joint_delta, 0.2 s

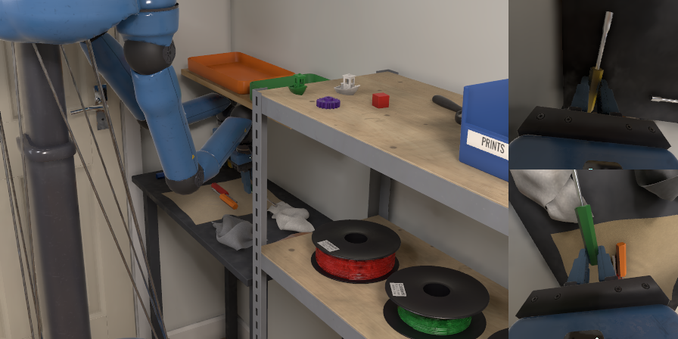R joints -31 13 96 -4 -103 -58, 474 9 66, 12 0 -99, -99 3 -12, 20. L joints 16 27 66 0 -92 72, 582 359 16, 2 0 -100, -100 3 -2, 20. Torso joints 658. Base. Camera -527 -1724 899, 47 81 -36, 86 -50 0

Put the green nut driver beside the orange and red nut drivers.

R453515479503494546480 L500500501500500500480 B500500500
